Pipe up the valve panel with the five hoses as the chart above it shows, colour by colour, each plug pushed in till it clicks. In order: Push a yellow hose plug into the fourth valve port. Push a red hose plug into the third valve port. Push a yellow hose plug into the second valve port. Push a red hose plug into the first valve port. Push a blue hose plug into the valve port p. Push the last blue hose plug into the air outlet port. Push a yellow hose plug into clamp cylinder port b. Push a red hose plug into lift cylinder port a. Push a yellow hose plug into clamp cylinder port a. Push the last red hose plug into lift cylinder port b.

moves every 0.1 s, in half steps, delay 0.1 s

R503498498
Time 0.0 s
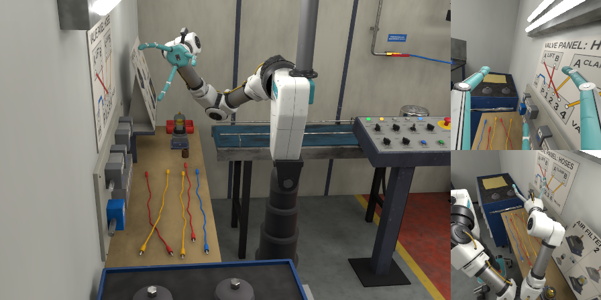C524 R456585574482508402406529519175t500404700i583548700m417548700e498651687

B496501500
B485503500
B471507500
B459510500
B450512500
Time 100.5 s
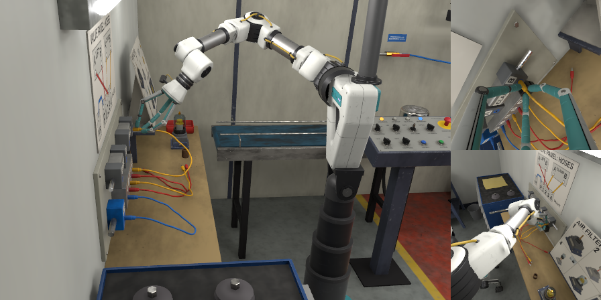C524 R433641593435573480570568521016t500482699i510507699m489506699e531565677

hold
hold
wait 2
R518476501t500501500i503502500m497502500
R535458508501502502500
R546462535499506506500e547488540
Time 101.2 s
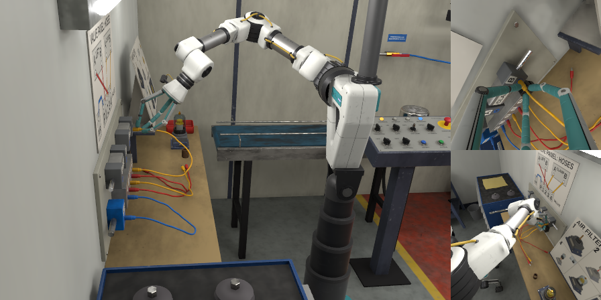C524 R434641593435573480570568521017t500482699i512507699m488507699e532565678

R545484564499510508500
R532532582499514508500
R517572586499514506500
R507602576500512503500
R501618566501512502500e505558526
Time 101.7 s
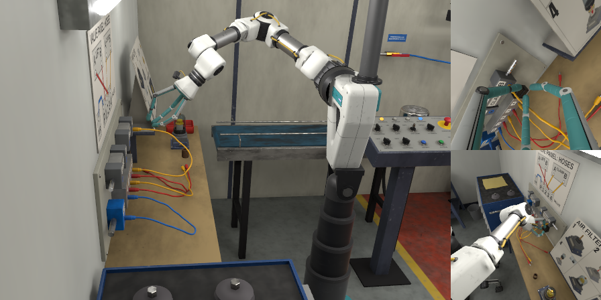C524 R441641606430569484568572516020t500483699i514508699m486508699e541566687

R500626548501514502500e490550510
R499630528501516502500
R500628500500524500500
R500620474500532500500e421560445
R498606458501536502500e409554424
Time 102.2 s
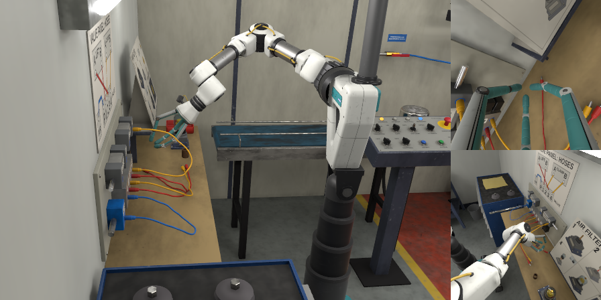C524 R440667616428569491569572508020t500483699i514508699m486508699e538578688

R494594457501534502500
R489580470501524502500
R486562486
R489540496
R496520498500502500500
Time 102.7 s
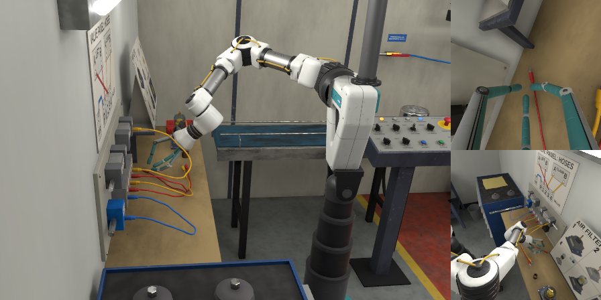C524 R438687611428569506569572495020t500483699i514508699m486508699e522588675

hold
hold
hold
R497502510
R494506518500498500500
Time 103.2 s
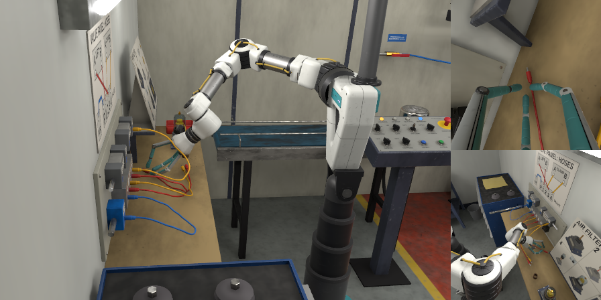C524 R437689611428569506569572494020t500483699i514508699m486508699e521590674

R492512519
R493514511e502506499
R494516502
R495514497
R496510498
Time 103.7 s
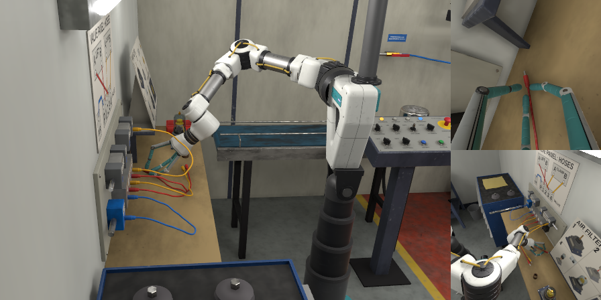C524 R435692613428569506569572494020t500483699i514508699m486508699e522591675

hold
hold
hold
Rt500499500i498499500m502499500
Ri477488492m523488492
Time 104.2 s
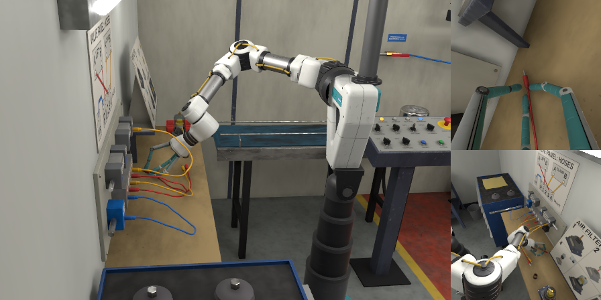C524 R435693613428569506569572494019t500483699i514507699m486507699e521592674

hold
hold
hold
hold
hold
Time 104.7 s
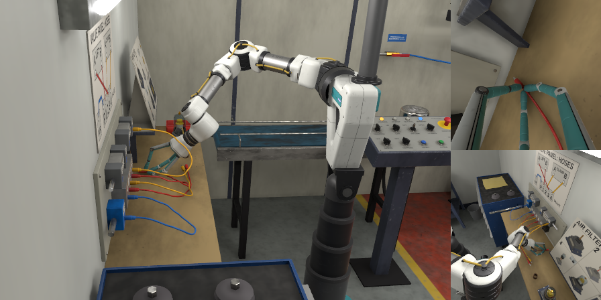C524 R435694613428569506569572494008t500482699i506498697m494498697e521592674

R503498498
hold
hold
R512478506
R525460516
R550448524500502500500
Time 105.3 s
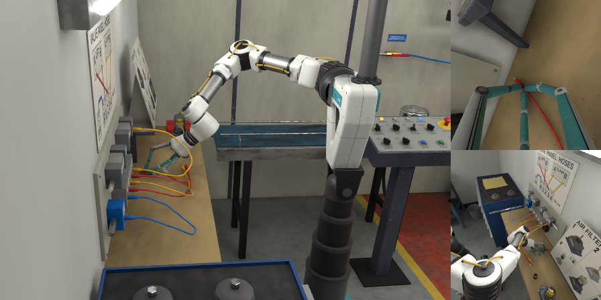C524 R436692614428569506569572494008t500482699i506498697m494498697e522592675

R577448526500504500500e548474551
R600458523e552478553
R618470517501504502500e548490548
R629478508501504502500e542500541
R633480494500506500500e529504528
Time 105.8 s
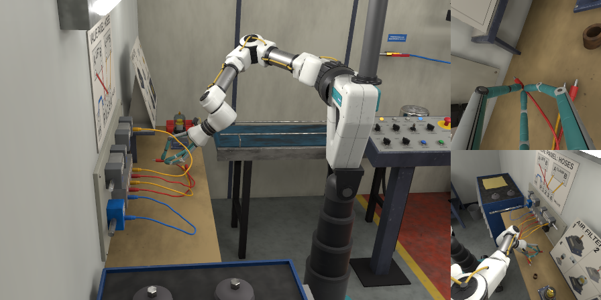C524 R453684619428569507569572493008t500482699i507498697m494498697e531587684

R630482474502510499500e502504503
R624478453502516499500e465506469
R614478431502520499500e430510428
R603474414500522500500e404514395
R592474400502524499500e395518364
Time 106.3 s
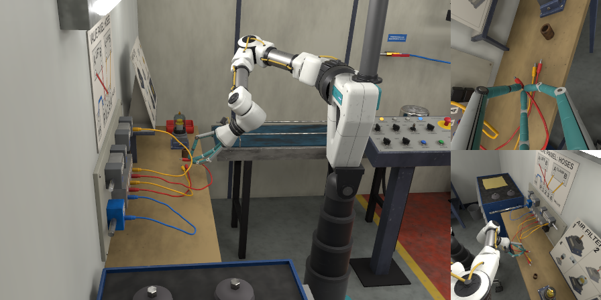C524 R479680612429569513568572486008t500482699i507498697m494498697e529588682

R580468391503524500500
R561458383
R544456378e433420308
R519450378500500500500e457396333
R501444379500496500500e478402359
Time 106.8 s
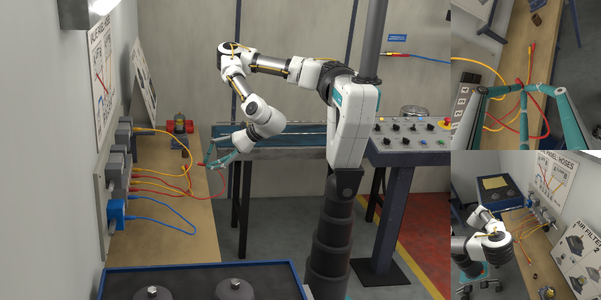C524 R492673589431569522566572479008t500482699i506498697m494498697e508590650

R491444379500494500500e491442398
R485444382500492500500e501436405
R480444381500492500500e506438411
R479444379500492500500e510448413
R475446377500490500500
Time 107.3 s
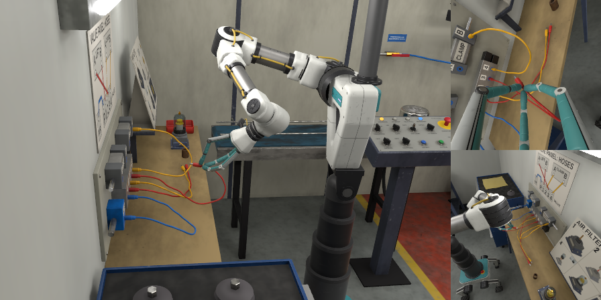C524 R489662565430569519566573482008t500482699i506498697m494498697e505572623

R470446378500488500500
R463450382498484501500
R457452384498480501500
R451454386498478501500
R446456387498476501500
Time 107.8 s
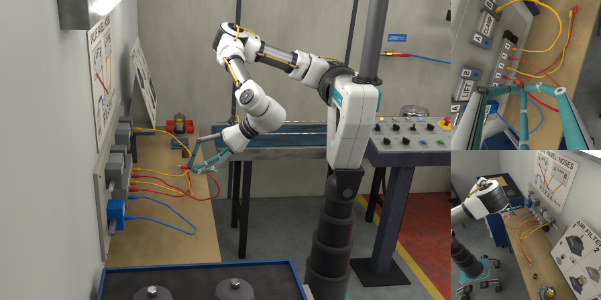C524 R481652540429569513568572489008t500482699i506498697m494498697e507567609

R444458387498476501500e509490460
R443458389500476503500e504504463
R443460392500476503500e501514463
R444466399500478503500
R442474416498480501500
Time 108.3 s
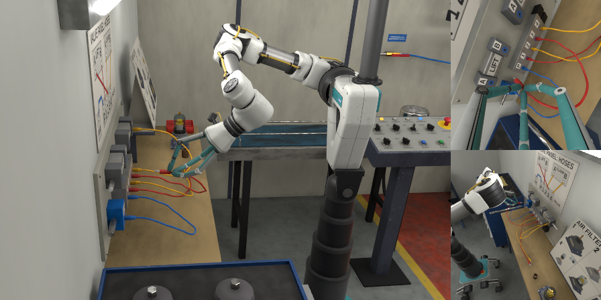C524 R469644516427569501569573500008t500482699i506498697m495498697e508566600

R440482433497482502500
R441492457
R445502475498492501500
R463504489
hold
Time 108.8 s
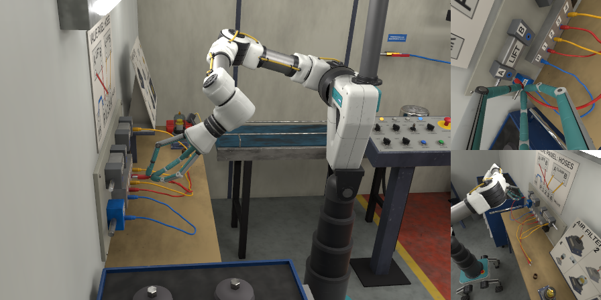C524 R456641505427568494568573506008t500482699i506498697m495497697e507570596

R496498498500498503500
hold
hold
R502498499500500500500
hold
R499498498
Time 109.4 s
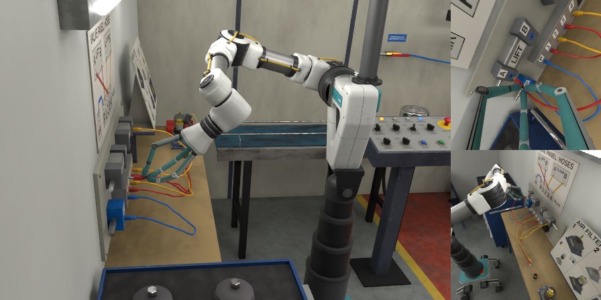C524 R455642505427568493567574507008t500482699i506498697m495497697e507571596

R496500498500496500500
R490500497500494500500
R489500499500492497500
R489498499
R488498497
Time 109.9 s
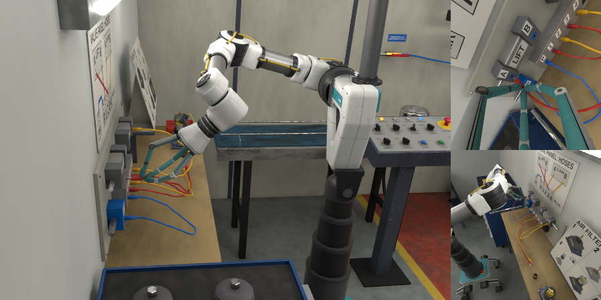C524 R453642505428568491568573509008t500482699i506498697m495497697e507571598

R486498496500498500500
R483496495
R483496495
R482494496
R482494496
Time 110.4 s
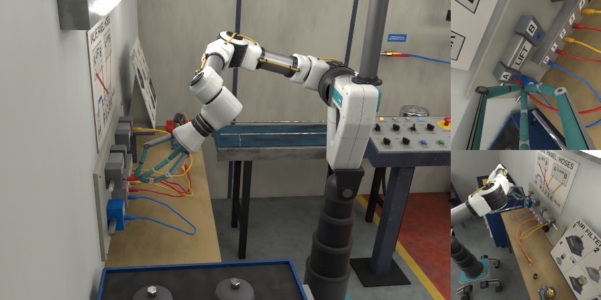C524 R450642504428569490568573510007t500482699i506499697m495498697e506572598

R479494496
R479496496
hold
hold
hold
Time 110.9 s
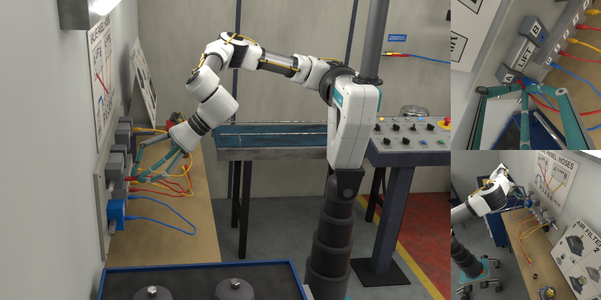C524 R448641504428569490568572510007t500482699i506501697m495501697e506573598

hold
R487498500
R483498501
R480498500
R477496500
R474496500
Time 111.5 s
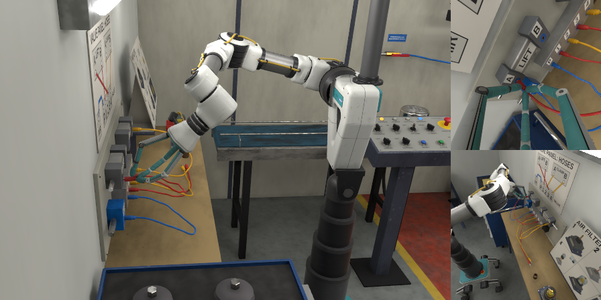C524 R447641504428569490568572510008t500482699i506503697m495502697e506573598

R472496499
R470496498
R469496499
R470496498i484490493
R468496498500500503500i483489493m516490493
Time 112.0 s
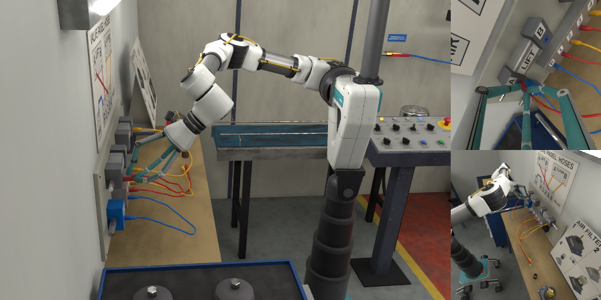C524 R445640503429569490569572510010t500482699i506506697m495505697e506573598

R465498497i481488492m517488492
R463500499m518487492
R466502499
R498502497500500500500
hold
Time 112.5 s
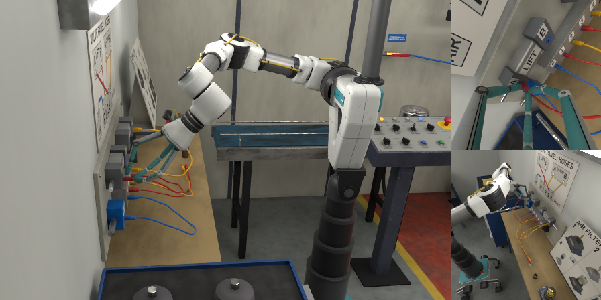C524 R444640503429570489569572511013t500482699i506510698m496509697e506574598

R495502497
hold
Ri480489492
Ri479489492
R490498497
R499500498
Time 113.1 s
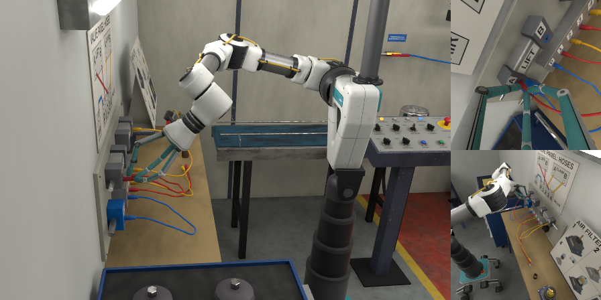C524 R445640503430571489570571511009t500482699i506506698m496505697e506574598

R502502499i479489491
R502502499i479489491
hold
hold
hold
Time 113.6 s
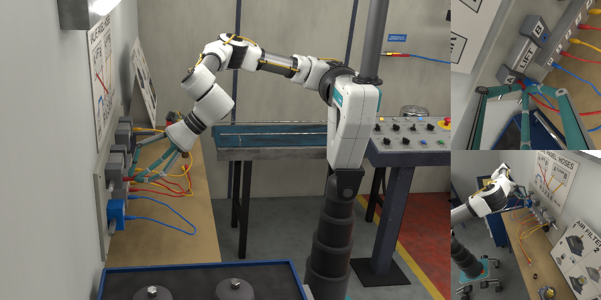C524 R446641503430570489569571511006t500482699i505502697m495501697e506574598

Ri502502501m498503502
Ri505504502m495505503
Rm494504502
Ri503501501m496502501
hold
Rm499501500
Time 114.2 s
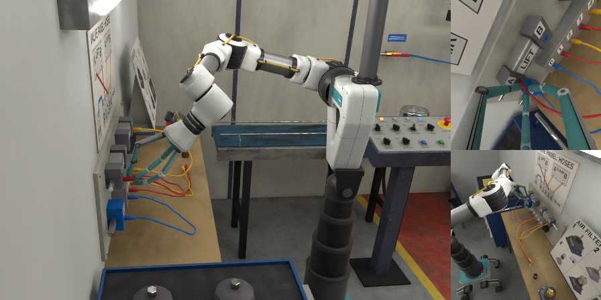C524 R445641503429570489569571510015t500482699i510506699m489506699e506574598

hold
hold
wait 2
R506494498
R518478501500502500500
R535460508500504500500
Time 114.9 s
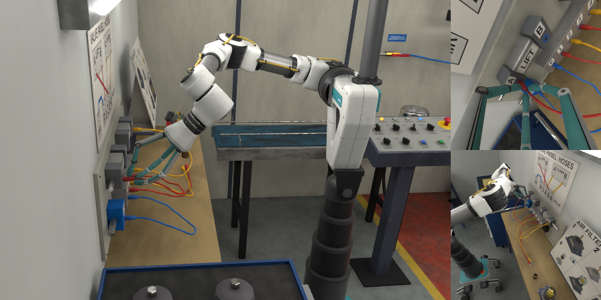C524 R445641503429570489569572510017t500482699i511506699m488507699e506573598

R552462533502508499500
R561476564502514499500
R562504594500520497500
R558522609500524497500
R554536618500524497500e496492567
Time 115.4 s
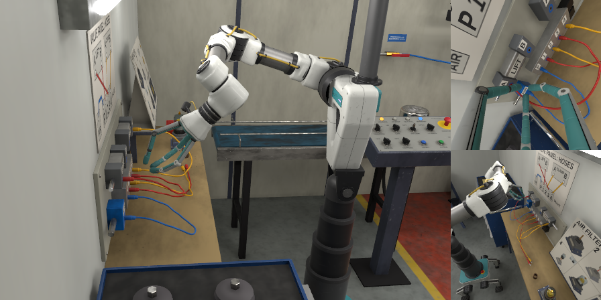C524 R456637515429570495570571504017t500482699i511506699m488507699e507568604

R553540619500524497500
R553542619500526497500
R553542619502526496500
R553544619502526496500
R552544617502524496500
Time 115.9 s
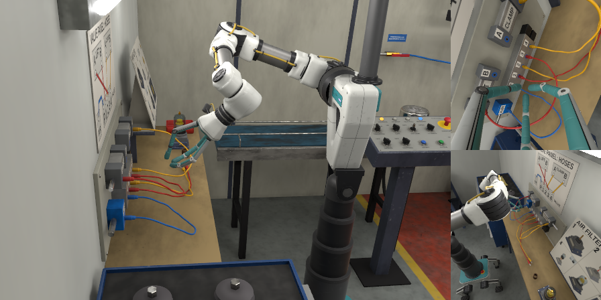C524 R466645540430571506571570492017t500482699i511506699m488507699e506567619

R550548618503524498500e501516563
R549550617502522499500e504516563
R545554615502520499500
R544558613502520499500
R542562615502518499500
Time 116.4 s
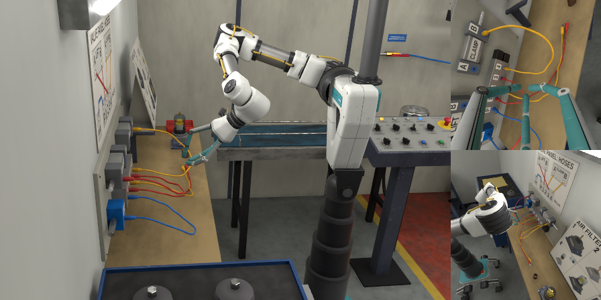C524 R477656566433572517570569481017t500482699i511506699m488507699e507571632

R541564613502518499500e509536572
R535566615502516499500e515534577
R526566614502518499500e518534578
R505564613500524500500e522538582
R480560610500530500500e523540574
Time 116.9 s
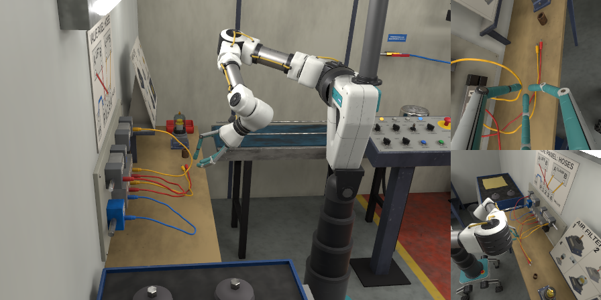C524 R483670590436573525567569473017t500482699i511506699m488507699e509578648

R451554600500536500500e521534562
R434550588502540499500
R429546571500538500500
R435546556501534502500
R453548540501524502500
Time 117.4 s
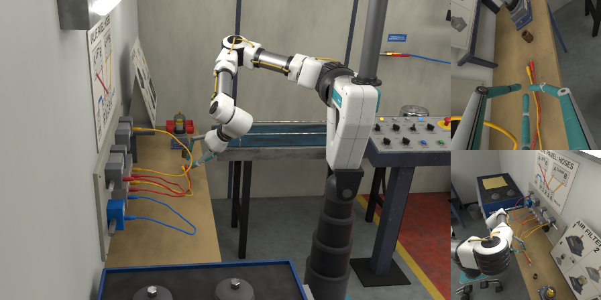C524 R473681611445573541558568456017t500482699i511506699m488507699e512585659

R469548525
R484534512
R494518505
hold
hold
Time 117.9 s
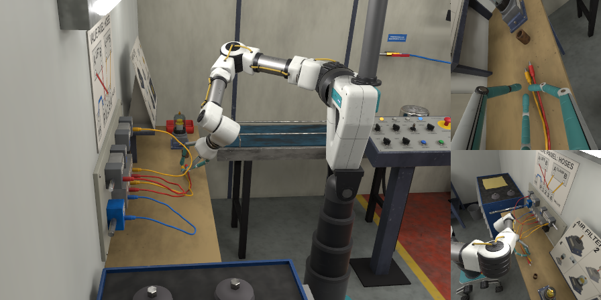C524 R468689616448572545554569452017t500482699i511506699m488507699e512591659

hold
R501502507500496500500
R500508516500494500500
R496514518500494500500
R496516511
R495516507
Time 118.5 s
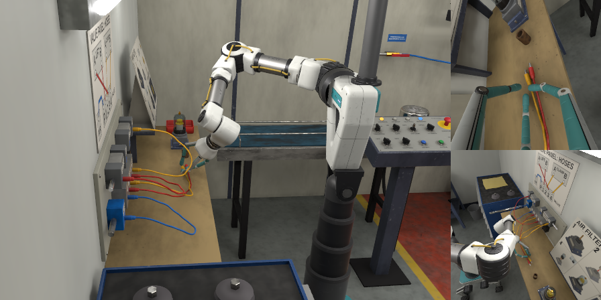C524 R467691618447572544556569454017t500482699i511506699m488507699e513591662

R495514504
R498510501
R500506500
hold
hold
